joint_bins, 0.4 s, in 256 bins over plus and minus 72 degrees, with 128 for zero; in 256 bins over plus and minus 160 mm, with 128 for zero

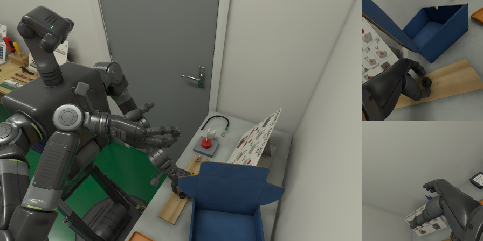R joints 79 36 -47 135 -141 82 -33, 424 -18 565, 40 90 -13, 90 -42 -14, 96, tips 15 -12 123, 21 106 124, 4 106 125, -13 107 122, -28 104 102. L joints 11 12 -36 107 -10 -83 47, 424 100 34, 0 0 -100, -98 -17 0, 44, tips 15 -17 125, 23 -77 126, 7 -76 125, -10 -40 66, -21 -39 60. Torso joints 386. Base. Camera 678 -413 962, -34 67 -66, 89 45 0

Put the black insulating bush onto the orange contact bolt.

128 128 128 128 128 128 128 255 128 128 128 128 128 128 128 128 128 128 128 128 128 128 128 127 128 128 126 128 130 128 117 128 128 128 128 128 128 128 128 128 128 128 128 128 128 128 128 128 128 128
